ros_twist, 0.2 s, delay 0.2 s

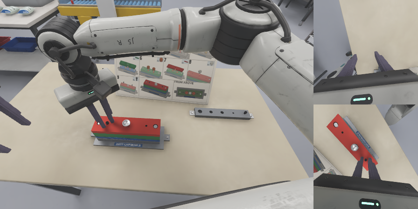R 404 105 97, 0 0 -100, -49 87 0, 19. L 380 339 131, 0 0 -100, 97 -24 0, 70. Base. Camera 145 -13 468, 62 -11 -77, -18 -98 0

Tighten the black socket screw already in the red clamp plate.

right_twist: {linear: {x: 0.000, y: 0.000, z: 0.002}, angular: {x: 0.00, y: 0.00, z: 0.19}}
right_gripper: {position: 0.000}
left_twist: {linear: {x: 0.000, y: 0.000, z: 0.000}, angular: {x: 0.00, y: 0.00, z: 0.00}}
left_gripper: {position: 0.070}
cmd_vel: {linear: {x: 0.000, y: 0.000}, angular: {z: 0.00}}
